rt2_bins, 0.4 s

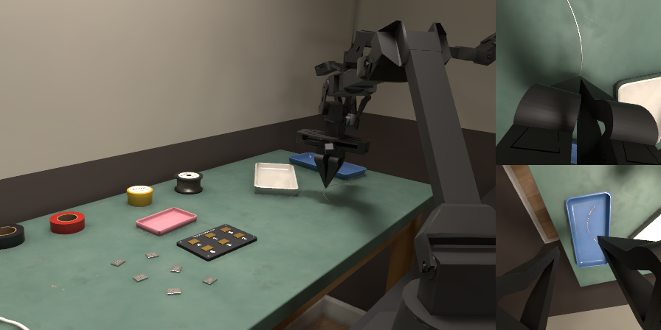R 524 -185 146, 0 1 -100, 3 100 1, 50. L 435 78 50, 0 0 -100, 99 15 0, 0. Camera -19 954 358, 58 -76 -28, -78 -62 5

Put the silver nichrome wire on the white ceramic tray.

0 128 128 128 128 128 128 63 128 128 149 128 127 128 255
